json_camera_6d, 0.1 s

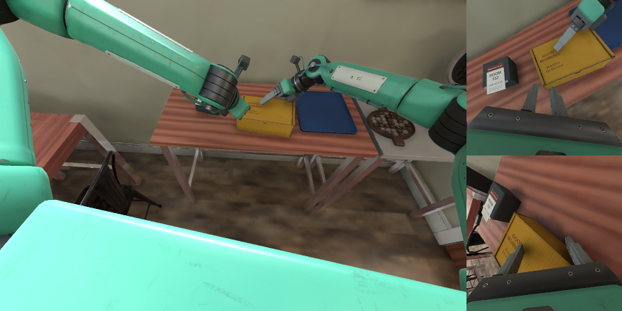R 148 -218 734, -63 27 73, 71 -17 68, 81. L 12 -158 591, 22 -6 97, 73 67 -12, 24. Base. Camera 534, 0 -58 -81
{"right": {"position": [0.148, -0.218, 0.734], "rotation": [-0.307, -0.948, 0.088, 0.714, -0.168, 0.680], "gripper": 0.081}, "left": {"position": [0.012, -0.158, 0.591], "rotation": [0.649, -0.735, -0.195, 0.728, 0.675, -0.120], "gripper": 0.024}, "base": [0.000, 0.000, 0.000]}

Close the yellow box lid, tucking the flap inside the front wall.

{"right": {"position": [0.149, -0.215, 0.737], "rotation": [-0.312, -0.946, 0.089, 0.719, -0.174, 0.673], "gripper": 0.081}, "left": {"position": [-0.014, -0.171, 0.592], "rotation": [0.719, -0.628, -0.296, 0.638, 0.766, -0.076], "gripper": 0.024}, "base": [0.000, 0.000, 0.000]}
